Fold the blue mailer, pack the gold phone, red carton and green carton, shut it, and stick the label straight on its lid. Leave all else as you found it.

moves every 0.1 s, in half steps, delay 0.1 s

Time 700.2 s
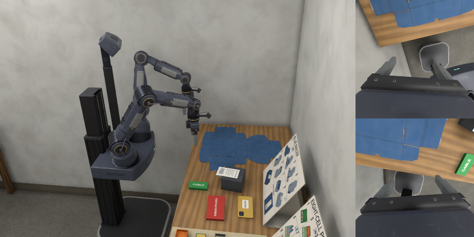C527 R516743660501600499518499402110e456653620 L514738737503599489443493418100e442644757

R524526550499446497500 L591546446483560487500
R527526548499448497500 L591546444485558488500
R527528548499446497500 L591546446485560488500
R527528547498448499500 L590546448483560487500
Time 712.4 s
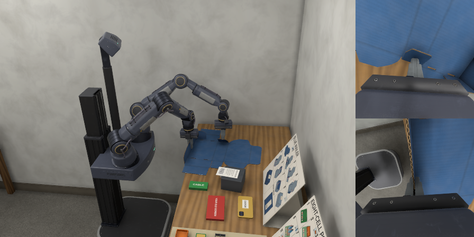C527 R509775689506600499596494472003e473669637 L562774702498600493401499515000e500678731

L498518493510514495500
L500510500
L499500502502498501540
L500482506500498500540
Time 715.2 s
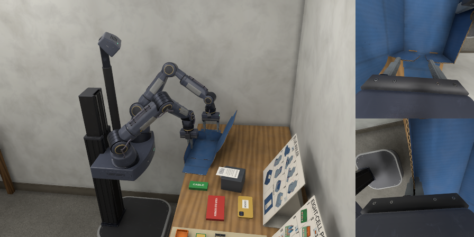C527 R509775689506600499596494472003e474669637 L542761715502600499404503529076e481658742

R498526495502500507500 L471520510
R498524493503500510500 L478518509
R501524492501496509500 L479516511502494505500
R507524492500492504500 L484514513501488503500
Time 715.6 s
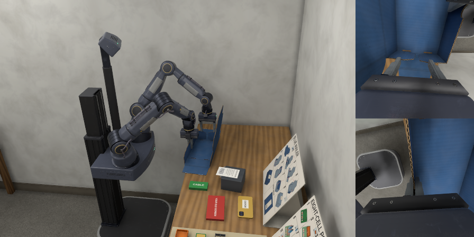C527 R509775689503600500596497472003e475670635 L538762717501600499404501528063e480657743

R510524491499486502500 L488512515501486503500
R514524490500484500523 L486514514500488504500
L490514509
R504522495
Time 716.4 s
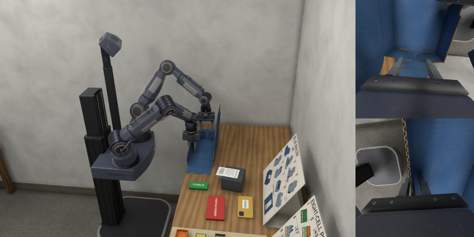C527 R511778688502600500598498481026e477673634 L537762719501600499402501519061e478657744

hold
R500500500
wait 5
R496498499
hold
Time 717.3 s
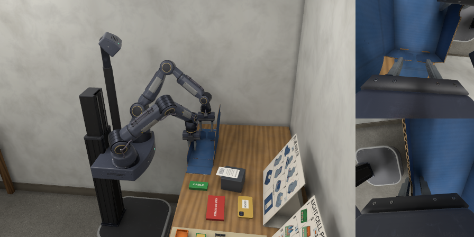C527 R511778688502600500598498481026e477673634 L537762719501600499402501519061e478656744

hold
hold
R487482467506502500504 L493518502
R477464431510504502500 L493520502
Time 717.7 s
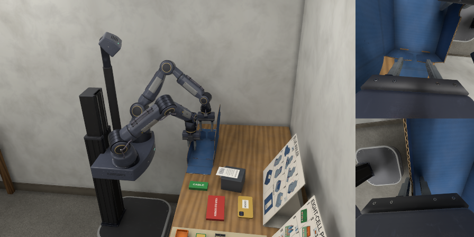C527 R510777685502600501598499480026e475671631 L537762719501600499402501519061e479656744

R475468412511504500500 L493524502
R476484410 L493526502
R479494409504500500500 L492526504501500503500
R480496405504500500500
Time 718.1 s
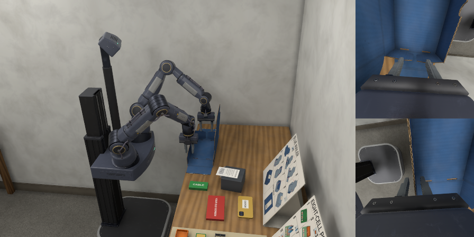C527 R505772665502600507598499479030e467664614 L537763719501600499402501519060e479657744

R479498407504500500500
R487498414504500500500
R529500445506500500500
R573500482507500498500
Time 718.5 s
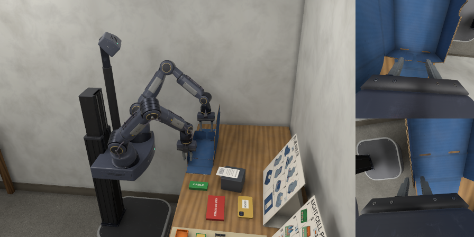C527 R506772648503599512598500479030e460663601 L537763719501600499402502519060e479657744

R585500523507500498500
R576500554510500497500
R552500579511500498500
R527500576512502496530e531526520
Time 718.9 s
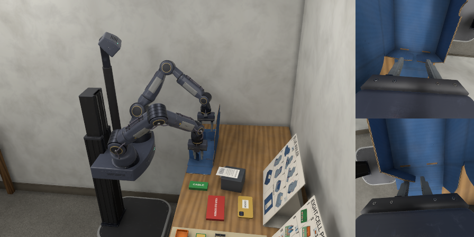C527 R521772658503598519598501479030e470671604 L537763719501600499402501519060e479657744

R506500507520502492500e495518457
R491502426529500492540e456518394
R491502381533500493540 L491526501
R506502382531500492538
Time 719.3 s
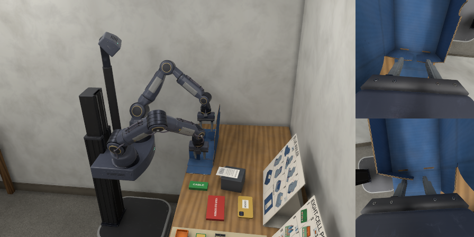C527 R521773648508593537598500478057e464676587 L537763719501600499402502519060e479657744

R536500420522500493500
R556502465513500499500
R543500510
R516500536500500500500
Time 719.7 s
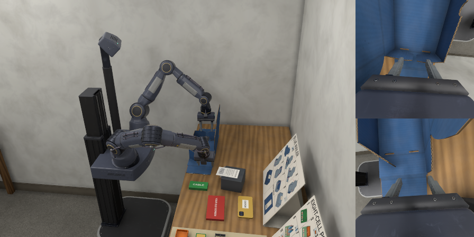C527 R530773638510587548598501479080e463686578 L537763719501600500402501519060e479657744

R485498539
R461500530496500500500
R454498532487500501500
R460498545479500505500
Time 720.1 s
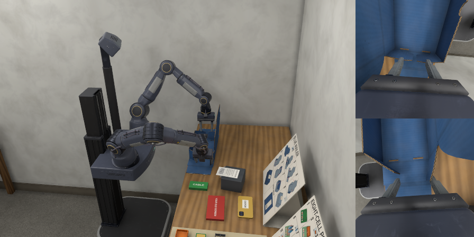C527 R524773645510590543598500478080e463680583 L537763719501600500402501519060e479657744

R483496568474500507500
R506496588472500507520
R517496596470500506500
R519496592472500507530
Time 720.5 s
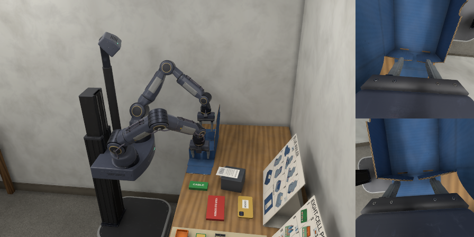C527 R524772662505597524598500478085e471673604 L537763719501600500402501519060e479657744

R515496574482500504500
R510498547
R503500520
R497500501500500500470
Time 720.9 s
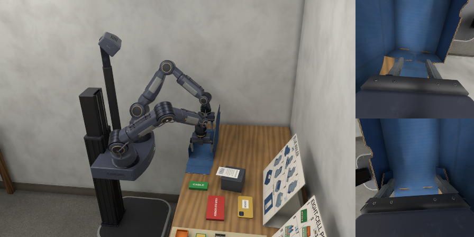C527 R526772672504599516598500478109e476674616 L537763719501600500402501519060e479657744

R485496456496500500500
R473492407493502502490
R465488382492516504460
R462490383492536505460e451468448
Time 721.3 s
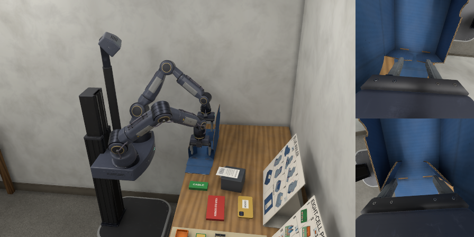C527 R521770656503599511596500473083e470669608 L537763719501600500402501519060e479657744

R463496399491566507460
R466500415490590509460
R476506427493598508460
R489512432493600506460
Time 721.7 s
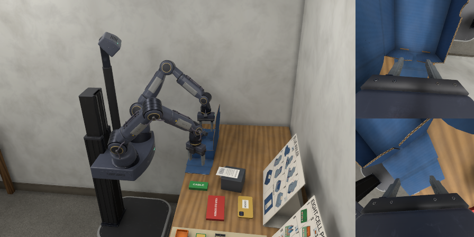C527 R515771636502600504563501423068e461662605 L537763719501600500402501519060e479657744

R499516434492598504460
R505518436492598504460
R507516443495590502460
R506514455496574500500
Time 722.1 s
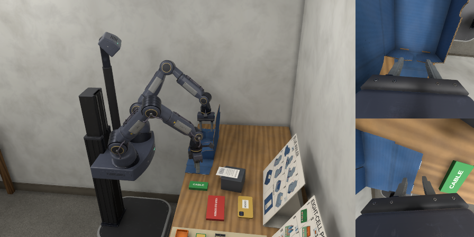C527 R516774623500600498497498400036e462661607 L537763719501600500402501519060e479657744

R503508475496542500500
hold
hold
hold
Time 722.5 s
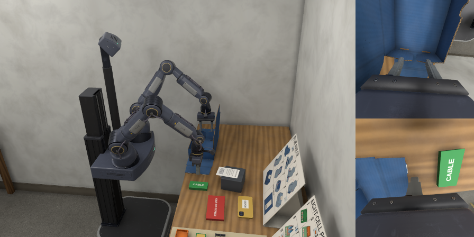C527 R516775619499600496478496402000e463662609 L537763719501600500402501519060e479657744

hold
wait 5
R495512507500502500500
R489522511500504500500
R492524510
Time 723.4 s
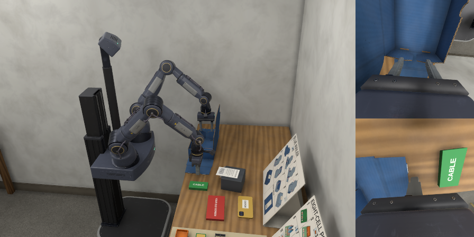C527 R515778620499600496477496403000e464662609 L537763719501600500402501519060e479657744

R498518506
R500508504
R501508509
R503508516
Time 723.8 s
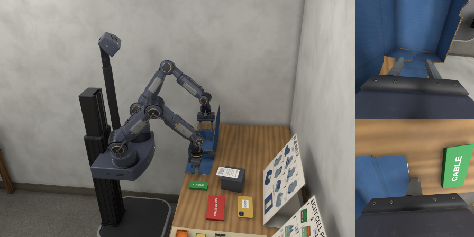C527 R515779621499600496477496403000e465663610 L537763719501600500402501519060e479657744

R505506521
R504502523
R501498513
R500492511
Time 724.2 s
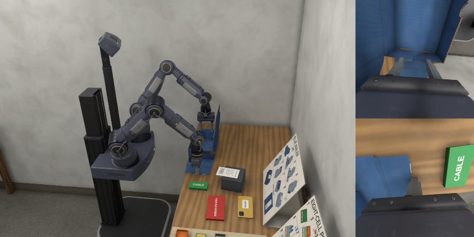C527 R515779622499600495477495403000e465663611 L537763719501600500402501519060e479657744

R500486511
R502482511507500498500
R501480513512500496500
R503474516524498494500
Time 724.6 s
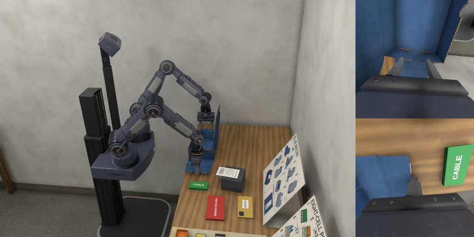C527 R515776623500600499476499403000e463662609 L537763719501600500402501519060e479657744

R503470520533498491500
R504466525540500489500
R506468530542500490530
R506476530545500489500
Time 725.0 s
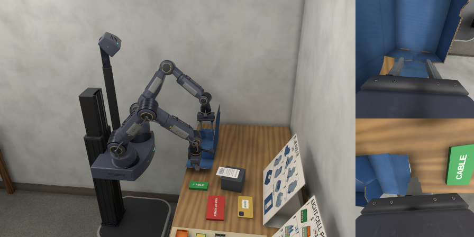C527 R516770626506597524477525406000e456662596 L537763719501600500402501519060e479657744

R505484527547500488540
R507490533547498488540
R509492544547498488540
R514488554545500489535
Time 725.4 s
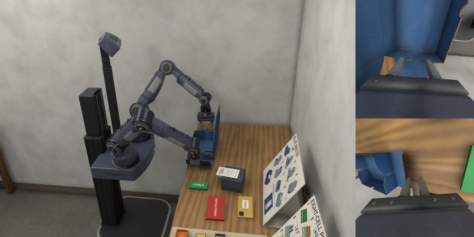C527 R517767632513582556481557420034e452670582 L537763719501600500402501519060e479657744

R515488568542502490500
R516492572535500492500
R516498570529500492500
R514502565519500494500
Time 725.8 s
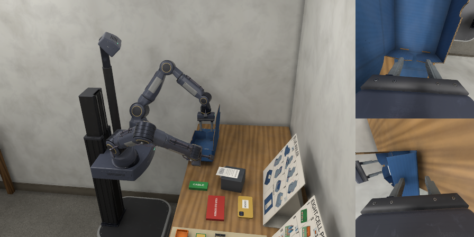C527 R521766646518563575485577438055e455681574 L537763719501600500402501519060e479657744

R514504561511500498500
R511498555502500501500
R510492553493500502503
R510488548482500504500
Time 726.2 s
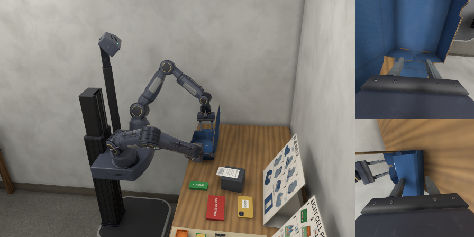C527 R524765658518561577486579441055e461683577 L537763719501600500402501519060e479657744

R509488544474500505507
R508492535466504504500
R505496527460508500507
R503502516455510496500
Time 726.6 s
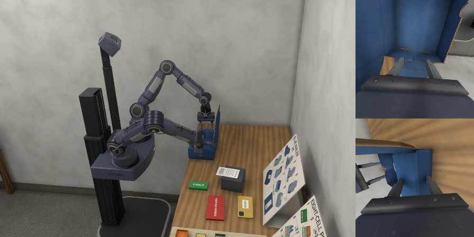C527 R525764666519578560482563424063e464669597 L537763719501600500402501519060e479657744

R501506509456512492496
R500508504457512488500
R499510502456512486490
R499512497457510484500
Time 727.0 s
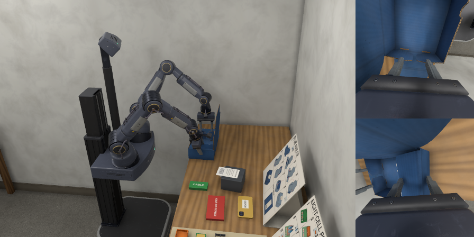C527 R525765666530591529478536409055e460656623 L537763719501600500402501519060e479657744

R500512500462508482491
R499516497464506482500
R501520498464504482490
R503528497465502485500
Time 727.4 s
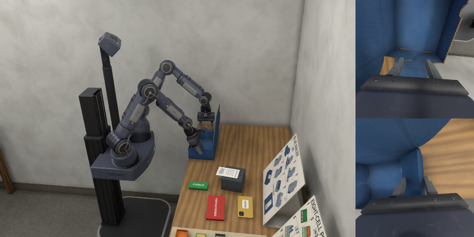C527 R525768665543590501477512403039e452654653 L537763719501600500402501519060e479657744

R508534501471502487490
R507542498482500491487
R506544500494498493490
R503532497499500497490
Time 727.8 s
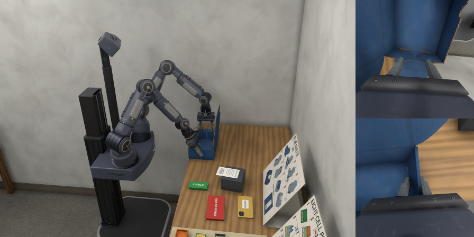C527 R526773663550586487477499403024e450661672 L537763719502600500402502519060e479657744

R500518496497500501476
R498508493495500502500
R499504497492500504500
R501500498
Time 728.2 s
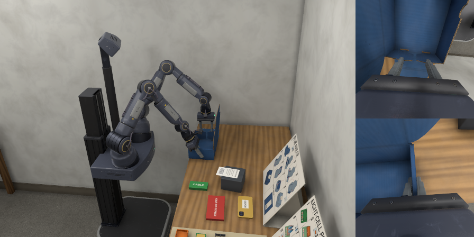C527 R526774661550586487477498403009e450662672 L537763719502600500402502519060e479657744

R501498498493502502500
R501498498 L493526502
R501500498
hold
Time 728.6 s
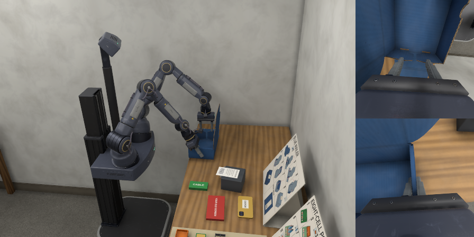C527 R526773661550586485477497403008e449661672 L537763719502600500402502519060e479657744

R501502498
hold
hold
R501514498497500501507
